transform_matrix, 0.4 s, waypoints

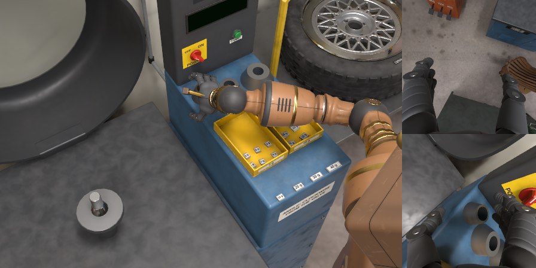R 570 -631 916, 56 -48 -68, 3 -80 59, 94, tips 0 -57 145, 23 54 147, 0 55 147, -23 55 147. L 479 667 1177, 32 -18 -93, -52 -85 -1, 126, tips 0 76 145, 23 -74 147, 0 -74 147, -23 -74 147. Camera 315 272 2057, 15 -56 -82, -97 -24 -1
right matrix: 0.829 0.029 0.559 0.570 0.352 -0.804 -0.480 -0.631 0.435 0.594 -0.676 0.916; gripper: 0.094; thumb: 0.000 -0.057 0.145; index: 0.023 0.054 0.147; middle: 0.000 0.055 0.147; ring: -0.023 0.055 0.147
left matrix: 0.789 -0.524 0.322 0.479 -0.491 -0.852 -0.185 0.667 0.371 -0.012 -0.929 1.177; gripper: 0.126; thumb: 0.000 0.076 0.145; index: 0.023 -0.074 0.147; middle: 0.000 -0.074 0.147; ring: -0.023 -0.074 0.147

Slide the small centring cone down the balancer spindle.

right matrix: 0.822 -0.230 0.520 0.562 0.062 -0.873 -0.484 -0.644 0.565 0.430 -0.704 0.908; gripper: 0.095; index: 0.023 0.055 0.147
left matrix: 0.788 -0.525 0.322 0.479 -0.491 -0.851 -0.185 0.667 0.371 -0.012 -0.929 1.177
